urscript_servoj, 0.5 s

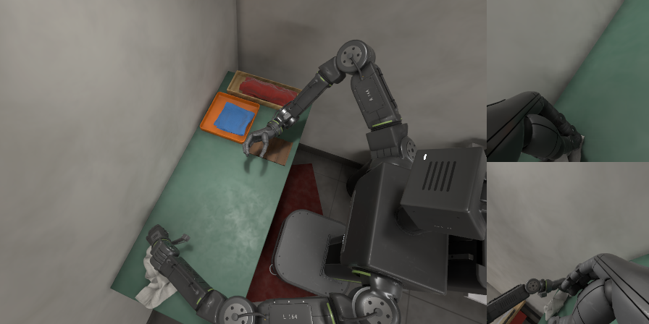R joints -57 130 15 114 76 51 100, 465 -138 1005, -16 99 -3, 99 16 0, 36, tips 13 15 105, 18 64 106, 3 64 105, -10 65 102, -23 66 91. L joints 78 31 -100 48 103 -31 -14, 700 223 813, 5 -2 -100, -90 43 -5, 0, tips 12 -36 104, 19 -39 104, 5 -42 106, -11 -39 103, -24 -40 92. Torso joints 675. Base. Camera 371 216 1783, 14 -37 -92, -94 -35 -1
servoj([-1.0000, 2.2752, 0.2630, 1.9873, 1.3199, 0.8955, 1.7376]) # right
rq_move(140) # right
set_thumb([0.013, 0.015, 0.105]) # right
set_index([0.018, 0.064, 0.106]) # right
set_middle([0.003, 0.064, 0.105]) # right
set_ring([-0.010, 0.065, 0.102]) # right
set_little([-0.023, 0.066, 0.091]) # right
servoj([1.3538, 0.5342, -1.7454, 0.8403, 1.7931, -0.5485, -0.2454]) # left
rq_move(255) # left
set_thumb([0.012, -0.036, 0.104]) # left
set_index([0.019, -0.039, 0.104]) # left
set_middle([0.005, -0.042, 0.106]) # left
set_ring([-0.011, -0.039, 0.103]) # left
set_little([-0.024, -0.040, 0.092]) # left
set_torso([0.675])
set_base([0.000, 0.000, 0.0000])

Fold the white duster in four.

servoj([-0.9986, 2.2739, 0.2623, 1.9890, 1.3196, 0.8953, 1.7362]) # right
rq_move(139) # right
servoj([1.4102, 0.5867, -1.7743, 0.9560, 1.7363, -0.5517, -0.1516]) # left
set_thumb([0.015, -0.057, 0.094]) # left
set_index([0.016, -0.028, 0.100]) # left
set_middle([0.004, -0.034, 0.102]) # left
set_little([-0.023, -0.040, 0.092]) # left
set_base([0.000, 0.000, 0.0001])
